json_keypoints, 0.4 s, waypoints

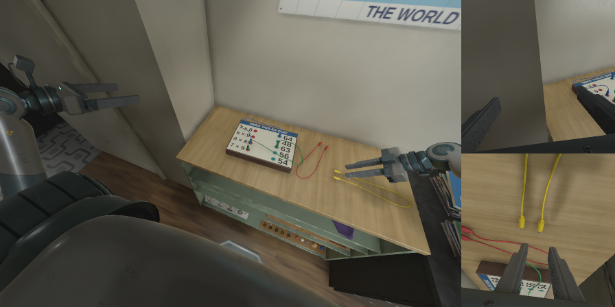R 647 -309 883, 2 61 -79, -100 1 -2, 34. L 418 561 1174, 91 -22 -36, -22 -97 4, 128. Base. Camera 122 30 1471, 55 24 -80, 40 -92 0
{"right": {"points": [643.8, -381.8, 977.8, 673.7, -309.2, 883.2, 619.7, -308.8, 881.9]}, "left": {"points": [308.8, 587.3, 1217.0, 401.2, 488.7, 1176.7, 434.1, 632.9, 1171.1]}, "base": [0.0, 0.0, 0.000]}

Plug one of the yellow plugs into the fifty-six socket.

{"right": {"points": [645.1, -374.0, 912.6, 675.1, -302.7, 817.0, 621.1, -300.6, 816.8]}, "left": {"points": [308.6, 587.6, 1216.9, 401.0, 489.0, 1176.6, 433.9, 633.2, 1171.1]}, "base": [0.1, 0.1, 0.000]}
